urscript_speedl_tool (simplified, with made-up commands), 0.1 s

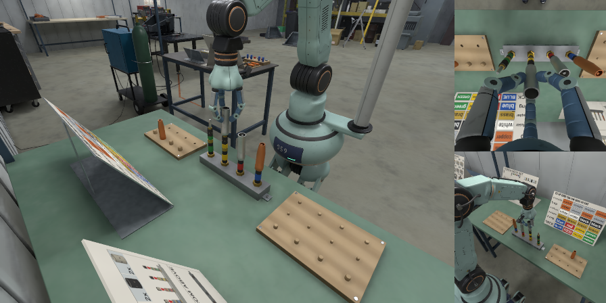R -2 289 615, -1 100 0, 27 0 -96, 19, tips 0 -16 147, 17 10 147, -14 9 146. Base. Camera 496, 1 56 83, 100 -2 0

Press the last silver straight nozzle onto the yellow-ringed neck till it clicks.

speedl(in_tool([0.003, -0.003, 0.025, 0.00, 0.00, 0.00]), a=5)
rq_move(248)
set_thumb([0.000, 0.000, 0.000])
set_index([0.000, 0.000, 0.000])
set_middle([0.000, 0.000, 0.000])
set_base([0.000, 0.000, 0.00])
